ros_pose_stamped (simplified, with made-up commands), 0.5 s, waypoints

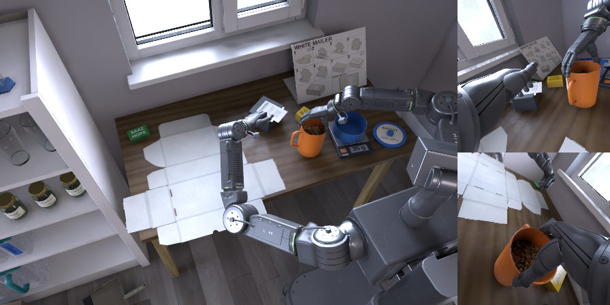R 566 -21 138, -10 9 -99, 64 77 1, 81, tips 16 -13 102, 19 96 100, 3 94 105, -10 93 100, -24 89 85. L 605 178 176, -8 -52 -85, -79 55 -26, 0, tips 54 -80 66, 20 -68 88, 4 -71 94, -11 -66 89, -26 -58 77. Base. Camera -175 559 1261, 55 -16 -82, -33 -94 -3
right_pose: {position: {x: 0.5655, y: -0.0208, z: 0.1375}, orientation: {x: -0.340, y: -0.938, z: -0.024, w: 0.060}}
right_gripper: {position: 0.0806}
right_thumb: {thumb_x: 0.0158, thumb_y: -0.0126, thumb_z: 0.1017}
right_index: {index_x: 0.0187, index_y: 0.0962, index_z: 0.0997}
right_middle: {middle_x: 0.0035, middle_y: 0.0941, middle_z: 0.1046}
right_ring: {ring_x: -0.0104, ring_y: 0.0929, ring_z: 0.1003}
right_little: {little_x: -0.0237, little_y: 0.0893, little_z: 0.0846}
left_pose: {position: {x: 0.6050, y: 0.1782, z: 0.1760}, orientation: {x: 0.416, y: -0.867, z: 0.225, w: 0.156}}
left_gripper: {position: 0.0000}
left_thumb: {thumb_x: 0.0543, thumb_y: -0.0803, thumb_z: 0.0665}
left_index: {index_x: 0.0197, index_y: -0.0676, index_z: 0.0883}
left_middle: {middle_x: 0.0041, middle_y: -0.0709, middle_z: 0.0936}
left_ring: {ring_x: -0.0111, ring_y: -0.0660, ring_z: 0.0890}
left_little: {little_x: -0.0263, little_y: -0.0578, little_z: 0.0769}
base: {forward: 0.0000, left: 0.0000, turn_left: 0.000}

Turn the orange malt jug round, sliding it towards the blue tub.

right_pose: {position: {x: 0.5662, y: -0.0209, z: 0.1369}, orientation: {x: -0.340, y: -0.938, z: -0.024, w: 0.060}}
right_thumb: {thumb_x: 0.0068, thumb_y: 0.0054, thumb_z: 0.1047}
right_index: {index_x: 0.0174, index_y: 0.0835, index_z: 0.1040}
right_middle: {middle_x: 0.0043, middle_y: 0.0762, middle_z: 0.1065}
right_ring: {ring_x: -0.0093, ring_y: 0.0854, ring_z: 0.1035}
right_little: {little_x: -0.0237, little_y: 0.0892, little_z: 0.0847}
left_pose: {position: {x: 0.6063, y: 0.1778, z: 0.1753}, orientation: {x: 0.416, y: -0.867, z: 0.224, w: 0.156}}
left_thumb: {thumb_x: 0.0535, thumb_y: -0.0809, thumb_z: 0.0666}
left_index: {index_x: 0.0197, index_y: -0.0675, index_z: 0.0883}
left_middle: {middle_x: 0.0041, middle_y: -0.0711, middle_z: 0.0931}
left_little: {little_x: -0.0263, little_y: -0.0577, little_z: 0.0769}
